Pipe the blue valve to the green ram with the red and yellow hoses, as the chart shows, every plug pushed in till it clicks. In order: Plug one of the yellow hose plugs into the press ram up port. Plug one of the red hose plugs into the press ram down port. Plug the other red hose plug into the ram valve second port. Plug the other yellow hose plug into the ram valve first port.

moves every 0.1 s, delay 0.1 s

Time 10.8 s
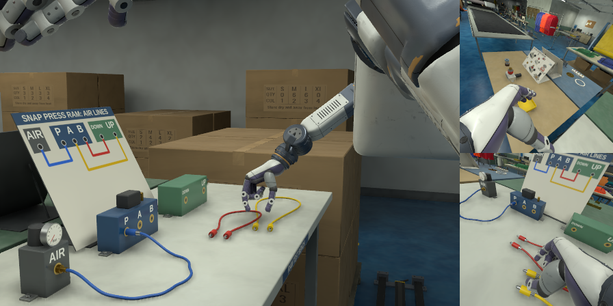C508 R518581559495592460401501515024t515520624i515574626m506544574r490541566l478539560e609488575 L467484347445568548559491580096t515512623i521394624m504394625r487393622l472396602e548515311

hold
hold
hold
hold
R499502501t500505500i500494500
R498503502
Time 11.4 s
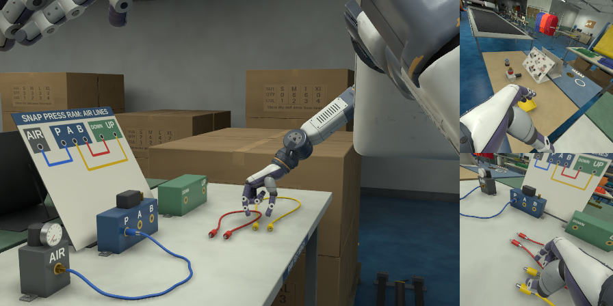C508 R518583559495592461401501515024t515520624i515574626m506544574r490541566l478539560e609489575 L467484347445568548559491580096t515512623i521394624m504394625r487393622l472396602e548515311

R497506502t500505500i500494500
R497507502t500504500i500496500
R497509502t500503500
R498510502i500495499l500500499
R499510501t501511497i502487496m500500498r500500498l501500498e494504501
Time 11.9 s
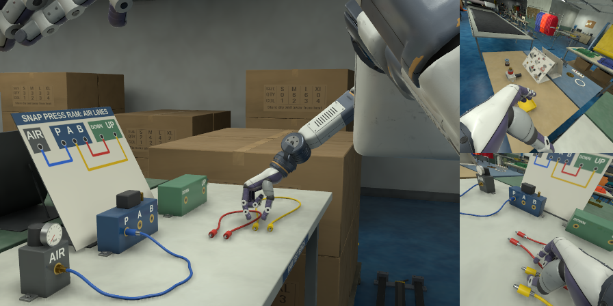C508 R517586560495592461401501515014t515526624i515566626m506544574r490541566l478539560e607491575 L467484347445568548559491580096t515512623i521394624m504394625r487393622l472396602e548515311

R500510501t500503500i500496499m500499500r500499500l501500500
R499509501t499500501i499504501
R501510500m500500501r500500501l500500501
R500509500i499505501
R500508500t500499500
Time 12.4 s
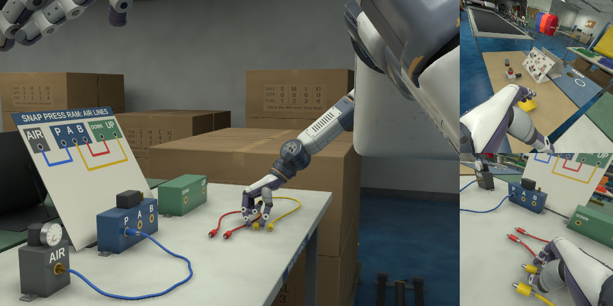C508 R517591560495592461401501516011t515528625i515565625m506544574r490540566l479539560e605494576 L467484347445568548559491580096t515512623i521394624m504394625r487393622l472396602e548515311

R500505500
hold
R500504499499500500500
hold
hold
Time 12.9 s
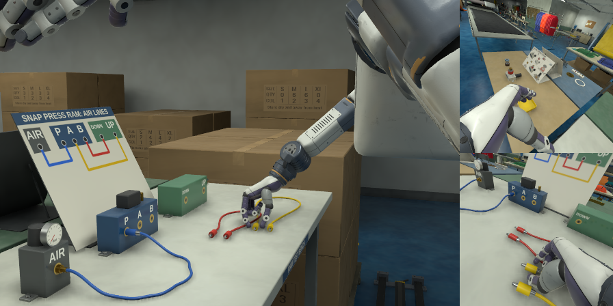C508 R516592560495592460401501516012t516527625i515565625m506544574r490540566l479539560e605495575 L467485347445568548559491580096t515512623i521394624m504394625r487393622l472396602e548515311

hold
R500503499t499506500i500496500
R500502499
Ri500495500
R500502499t499507499i500495500
Rt499507499i500495500
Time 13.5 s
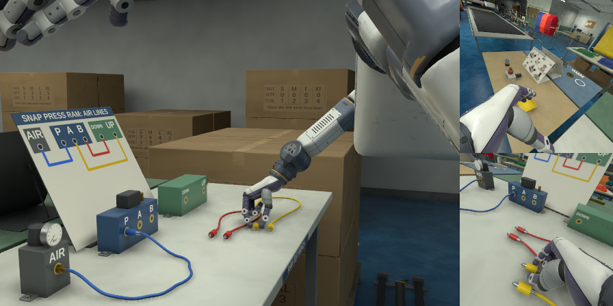C508 R517592560495592460401501515007t516530625i515561625m506544574r490540566l479539560e605495575 L467484347445568548559491580096t515512623i521394624m504394625r487393622l472396602e548515311

Rt499507499i501495500
Rt500505499i501496499
Rt500510497i502491497m500500498r500500498l500500498
Rt500515494i502486494m500500497r500500497
R500496499t500516494m500500497l501500497
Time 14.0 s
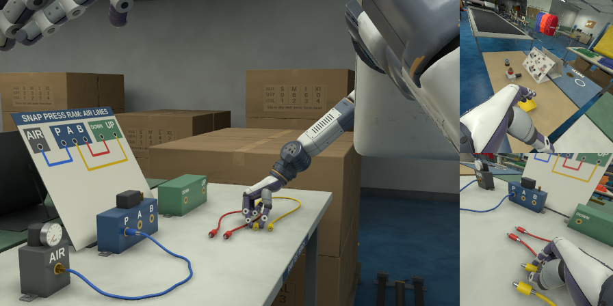C508 R517592560495592460401501515004t516532625i516558626m506544573r490540565l479539559e605495575 L467484347445568548559491580096t515512623i521394624m504394625r487393622l472396602e548515311

R501485499500501500500t501517495i502486495m500500497r500500497
R504477500500504500500t501515496i502488496m500500497r500500497l501501497
R509476499500508500500t501510498i501492498m500500497
R514479498500511500500t501508498i501492498m500500497r500500497l500500498
R513484498500512500500m500500497r500500497l500500498
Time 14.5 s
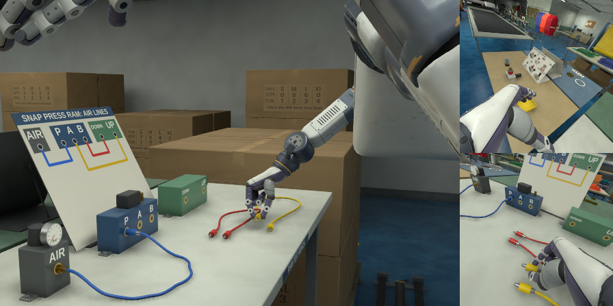C508 R519584560492592461403501522003t515533625i516559626m506544569r490540561l479540555e608489576 L467484347445568548559491580096t515512623i521394624m504394625r487393622l472396602e548515311

R510490498500509500500m500500497r500501498
R507495498500507500500t501508498
R507497499500506500500
R507497498499507500500r499501499l500501499
R507497498500507500500
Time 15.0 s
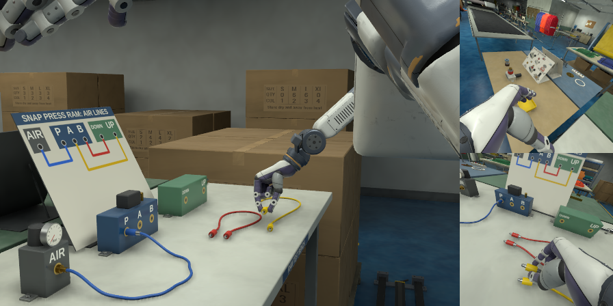C508 R524580559487592462406501535004t515533625i516559626m506544566r491541559l479540553e614482574 L467484347445568548559491580096t515512623i521394624m504394625r487393622l472396602e548515311

R507497498500507500500
R508497501500509500500
R511496505500512500500
R513494508500515500500
R512494513500518501500
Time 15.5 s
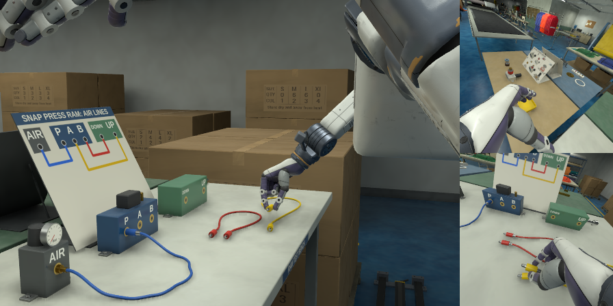C508 R528578560481592465413501550004t515533625i516559626m506544566r490542558l478541552e618480573 L467484347445568548559491580096t515512623i521394624m504394625r487393622l472396602e548515311

R509496519500520501500
R505498526500521500500
R501499530500521500500
R498499532500522500500
R496500532500522500500
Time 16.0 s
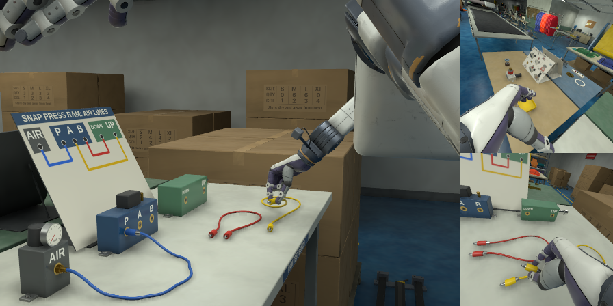C508 R530577571470591473434501576004t515533625i516559626m506544566r490542558l478541552e623478571 L467484347445568548559491580096t515512623i521394624m504394625r487393622l472396602e548515311

R494500531500521500500
R492501530500521500500
R491501529500521500500
R489501528500521500500t502509497r500501500
R487501528500521500500t502508498
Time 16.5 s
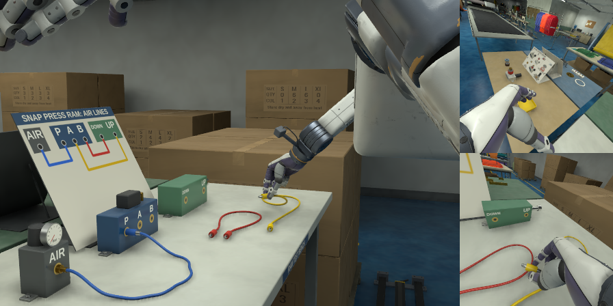C508 R526577587462591485466501594004t515533625i516559626m506544566r490542558l478541552e618481573 L467484347445568548559491580096t515512623i521394624m504394625r487393622l472396602e548515311

R485501527500521500500t502509498
R483502527500521500500t501508498
R480502528501521500500
R478503529501521500500m500500499
R475503529500521500500
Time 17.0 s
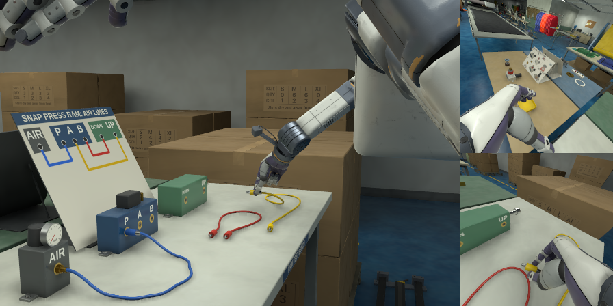C508 R518578601458591499500501600004t516533625i516559626m506544566r490542558l478541552e607485576 L467484347445568548559491580096t515512623i521394624m504394625r487393622l472396602e548515311

R470504532500521500500
R466505535500520499500t501509497
R461507536500517499500t501511497i501490497m500500499r500500499
R458508534501512500500t501512497i502489496l500500499
R462508526501507500500t501513496i502487495m500500498r500501498
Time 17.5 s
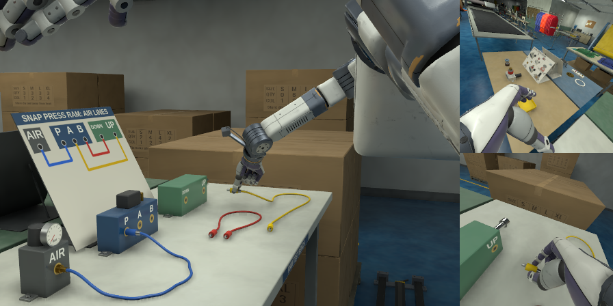C508 R502580618461591512532502595004t516533625i516559626m506545565r490542558l478541552e585492578 L467484347445568548559491580096t515512623i521394624m504394625r487393622l472396602e548515311

R469508517t501514496i502486495l500501499
R482505508t502516495i503485495
R492502503
R498499502t501514496i502487496m500501500
Rt501509497i500491497
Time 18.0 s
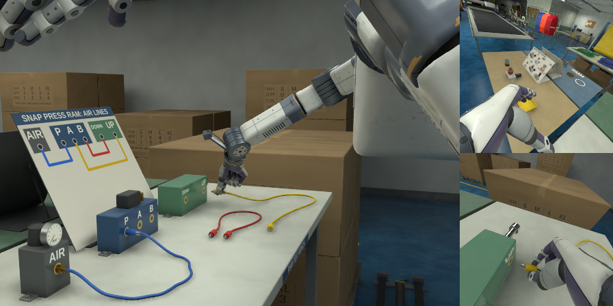C508 R491583624461591514536501593003t516533625i517558626m506544563r490543556l478542551e570498575 L467485347445568548559491580096t515512623i521394624m504394625r487393622l472396602e548515311

Rt501508498i500493497m500500501
Rr500499501l501499501
Rm500499502
R497500500
R490499502499502498500
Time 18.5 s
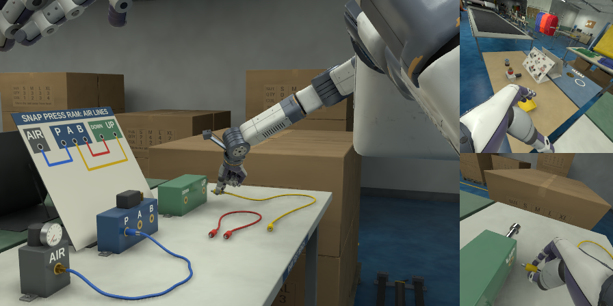C508 R491583624461591514536501593004t516532625i516559625m507544564r490542557l479541552e570498575 L467484347445568548559491580096t515512623i521394624m504394625r487393622l472396602e548515311

R486499503
R486499503
R491500503
R494500502
R496500502
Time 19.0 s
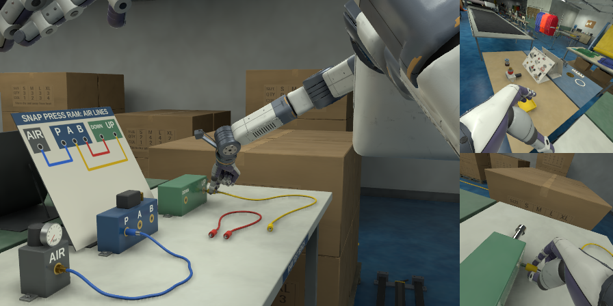C508 R485583625463592514538501593004t516532625i516559625m507544565r490542557l479541552e564500573 L466485347445568548559491580096t515512623i521394624m504394625r487393622l472396602e548515311

R496500502
R496500501
hold
hold
Rt502510497i501491497
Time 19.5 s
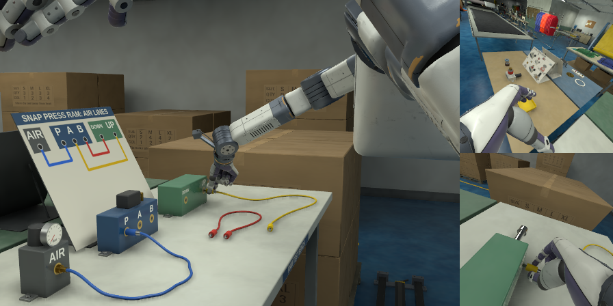C508 R484583626463592514538501593004t515532625i516559625m507544565r490542557l479541552e562500572 L467484347445568548559491580096t515512623i521394624m504394625r487393622l472396602e548515311

Rt502508498i501493498m500500499
Rt502510497i501491497m500501500
R496500500t503516495i503485495
R494500500500499499500t504523491i504478491
R492500500t504528489i505473488m500500499e492498497
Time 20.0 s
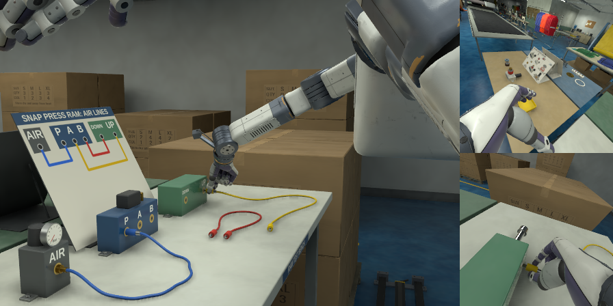C508 R484583626463592514538501593003t515533625i516559625m507545565r490542557l479541552e562500572 L467484347445568548559491580096t515512623i521394624m504394625r487393622l472396602e548515311

R490500499500499500500t505530487i505469485r500501499l500501499
R487500497t506533484i506466481m500500498
R486500496t507536481i507463478
R485500496t508537481i509461477
R484500495
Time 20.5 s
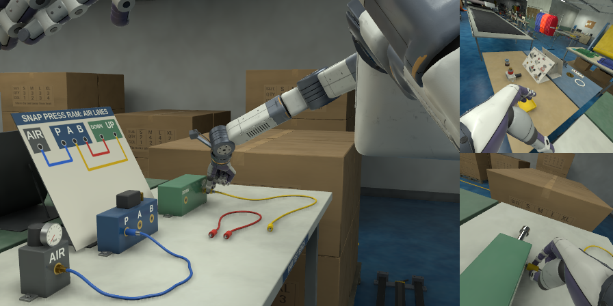C508 R482583626465592514538500593001t514536624i516559626m507545563r490543556l478542551e559500571 L467484347445568548559491580096t515512623i521394624m504394625r487393622l472396602e548515311

R483501494i509461477
R483501494t506536480
R483501494
R484501494
R487501497
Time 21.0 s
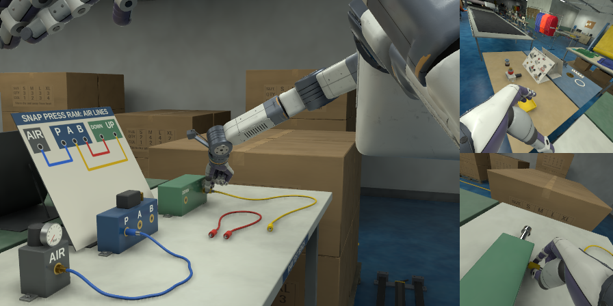C508 R480582625465592515538500592000t513541622i515565626m507545563r490543556l478542551e557501570 L467484347444568548559491580096t515512623i521394624m504394625r487393622l472396602e548515311

R491500499t507529484
R495500501t507528485i510453475
R498501501
R500501501
R500501501
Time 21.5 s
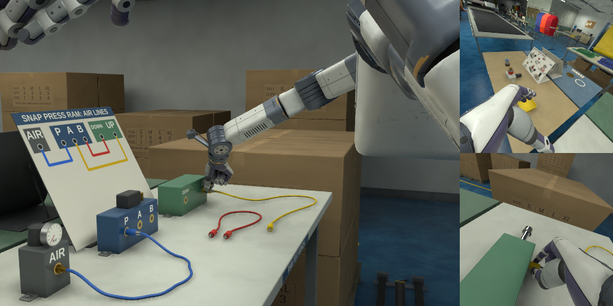C508 R480582626464592514537500593000t513542622i515565626m507545563r490543556l478542551e557501570 L467484347444568548559491580096t515512623i521394624m504394625r487393622l472396602e548515311

R500501501
hold
Rt506531483
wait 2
R500501501t503517493i504476491
R501501501t500499500i500499500
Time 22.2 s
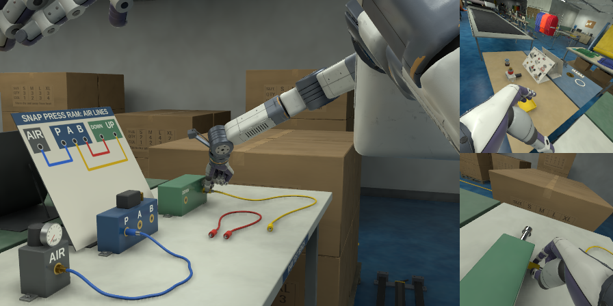C508 R481582626464592514537501593000t514540622i515564626m507545563r490543556l478542551e559501571 L467484347445568548559491580096t515512623i521394624m504394625r487393622l472396602e548515311

R501501502t500498500i500503500
R502500501t500497500i500505500
R504493497t501489500i500509499m500500502r500499502l500499501
R506486491500499500500t501481501i500511499m500497504r500498504l500500503
R506484479500495500500t501483501i500507499m500499506l500499503
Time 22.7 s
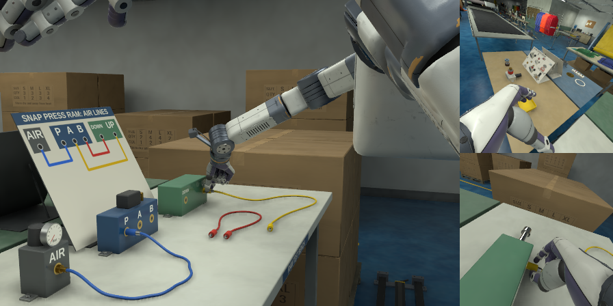C508 R482581625464592514537501593010t514532623i515570626m507545564r490542557l478542552e560500572 L466485347445568548559491580096t515512623i521394624m504394625r487393622l472396602e548515311

R506487468500490500500t501491501i500502500m500500506r500497504l501498506e524485510
R505492464500485500500i500499500m500500506r500499505
R504494465499482500500m500500505r500500505l500500503
R504497467499480500500m499500504l500500502
R504498467499479500500r500500502
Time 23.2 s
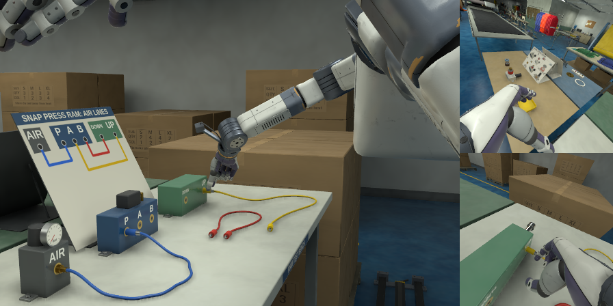C508 R484576610462592506516501599024t515519624i515574625m507543573r490540565l479540558e571494576 L467485347445568548559491580096t515512623i521394624m504394625r487393622l472396602e548515311

R504499467500479500500
R503499467500479500500l500499501
R502499467500480500500
R502499467499480500500
R502500467499480501500e512494501
